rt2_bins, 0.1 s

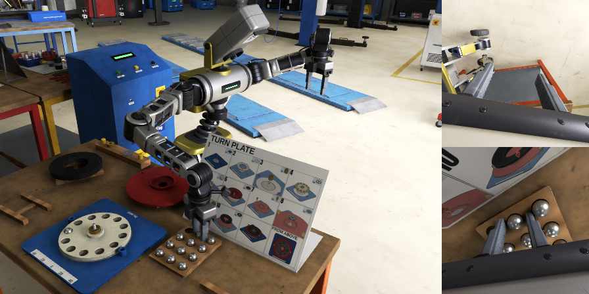R 431 -504 25, 0 0 -100, 98 -21 0, 34. L 390 201 317, 0 0 -100, 97 -25 0, 70. Base. Camera 1100 -1151 793, -60 66 -45, 74 68 1

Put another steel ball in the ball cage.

0 128 128 128 128 128 128 210 128 128 128 128 128 128 92 128 128 128
